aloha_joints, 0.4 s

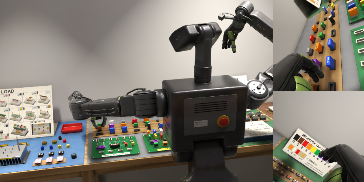R joints 132 58 -81 100 -85 102 -138, 424 -283 470, 0 0 -100, 100 0 0, 96, tips 15 -12 123, 21 106 124, 4 106 125, -13 107 122, -28 104 102. L joints 69 57 -75 52 122 -70 -78, 545 414 54, 1 -5 -100, -47 88 -5, 24, tips 15 -27 124, 24 -67 125, 7 -66 126, -10 -40 66, -22 -39 59. Torso joints 449. Base. Camera -997 371 753, 94 -11 -31, -13 -99 -5
[1.210, 0.991, -1.304, 0.908, 2.129, -1.218, -1.353, 0.25, 0.015, -0.027, 0.124, 0.024, -0.067, 0.125, 0.007, -0.066, 0.126, -0.010, -0.040, 0.066, -0.022, -0.039, 0.059, 2.299, 1.011, -1.414, 1.739, -1.486, 1.784, -2.400, 1.00, 0.015, -0.012, 0.123, 0.021, 0.106, 0.124, 0.004, 0.106, 0.125, -0.013, 0.107, 0.122, -0.028, 0.104, 0.102, 0.449, 0.000, 0.000, 0.000]

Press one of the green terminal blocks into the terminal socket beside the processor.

[1.289, 1.008, -1.474, 1.081, 1.848, -0.749, -0.534, 0.25, 0.016, -0.027, 0.124, 0.023, -0.066, 0.125, 0.007, -0.066, 0.126, -0.010, -0.040, 0.065, -0.021, -0.039, 0.060, 2.298, 1.011, -1.414, 1.739, -1.486, 1.783, -2.400, 1.00, 0.015, -0.012, 0.123, 0.021, 0.106, 0.124, 0.004, 0.106, 0.125, -0.013, 0.107, 0.122, -0.028, 0.104, 0.102, 0.449, 0.000, 0.000, 0.000]
